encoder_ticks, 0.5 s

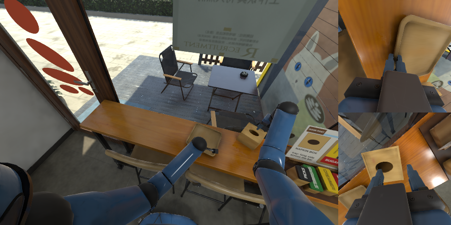R joints 27 41 69 -2 -99 12, 628 -507 1088, 15 -12 -98, -64 -77 -1, 62. L joints -41 20 79 -7 -76 108, 529 -134 962, 37 -16 -91, 84 -35 41, 9. Torso joints 816. Base. Camera 110 9 1741, 67 8 -73, 12 -99 0
2358,2517,2836,2024,918,2182,62,1587,2281,2942,1969,1183,3276,9,816,0,0,2048

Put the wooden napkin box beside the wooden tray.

2358,2501,2773,2022,998,2185,62,1586,2278,2947,1968,1187,3277,0,816,0,0,2048
